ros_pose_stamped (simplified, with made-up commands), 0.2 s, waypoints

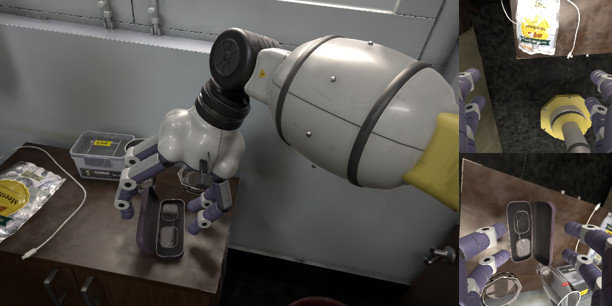R 851 -207 75, -6 40 -91, -13 90 41, 109, tips 29 -67 235, 29 67 235, -29 67 235, -29 -67 235. L 769 194 278, 0 0 -100, -21 -98 0, 202, tips 29 117 235, 29 -117 235, -29 -117 235, -29 117 235. Camera 409 -320 575, 78 -1 -62, 4 -100 7
right_pose: {position: {x: 0.8511, y: -0.2069, z: 0.0747}, orientation: {x: 0.069, y: -0.976, z: -0.207, w: 0.014}}
right_gripper: {position: 0.1089}
right_thumb: {thumb_x: 0.0295, thumb_y: -0.0672, thumb_z: 0.2347}
right_index: {index_x: 0.0295, index_y: 0.0673, index_z: 0.2349}
right_middle: {middle_x: -0.0295, middle_y: 0.0669, middle_z: 0.2347}
right_ring: {ring_x: -0.0295, ring_y: -0.0668, ring_z: 0.2347}
left_pose: {position: {x: 0.7690, y: 0.1935, z: 0.2779}, orientation: {x: -0.995, y: 0.104, z: 0.000, w: 0.000}}
left_gripper: {position: 0.2017}
left_thumb: {thumb_x: 0.0295, thumb_y: 0.1168, thumb_z: 0.2346}
left_index: {index_x: 0.0295, index_y: -0.1167, index_z: 0.2346}
left_middle: {middle_x: -0.0295, middle_y: -0.1166, middle_z: 0.2346}
left_ring: {ring_x: -0.0295, ring_y: 0.1168, ring_z: 0.2345}

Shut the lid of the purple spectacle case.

right_pose: {position: {x: 0.8510, y: -0.2049, z: 0.0627}, orientation: {x: 0.069, y: -0.972, z: -0.225, w: 0.014}}
right_gripper: {position: 0.1091}
right_thumb: {thumb_x: 0.0295, thumb_y: -0.0667, thumb_z: 0.2347}
right_index: {index_x: 0.0295, index_y: 0.0677, index_z: 0.2349}
right_middle: {middle_x: -0.0295, middle_y: 0.0673, middle_z: 0.2347}
right_ring: {ring_x: -0.0295, ring_y: -0.0665, ring_z: 0.2345}
left_pose: {position: {x: 0.7686, y: 0.1935, z: 0.2781}, orientation: {x: -0.995, y: 0.104, z: 0.000, w: 0.000}}
